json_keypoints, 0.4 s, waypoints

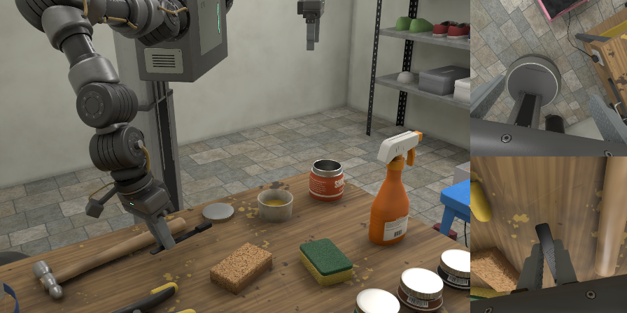R 257 -716 49, 27 12 -96, -83 54 -16, 15. L 454 -50 307, 0 0 -100, 0 -100 0, 110. Camera 604 -1392 555, -26 88 -41, 96 27 -4
{"right": {"points": [224.7, -730.7, 163.6, 271.2, -725.6, 51.7, 242.0, -706.7, 45.9]}, "left": {"points": [454.6, -49.9, 426.8, 454.5, -114.8, 306.7, 454.5, 15.2, 306.8]}}

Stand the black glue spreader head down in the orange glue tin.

{"right": {"points": [246.7, -676.7, 197.7, 307.0, -676.7, 93.4, 288.9, -673.6, 84.9]}, "left": {"points": [454.6, -50.2, 426.7, 454.6, -115.1, 306.7, 454.6, 14.9, 306.7]}}
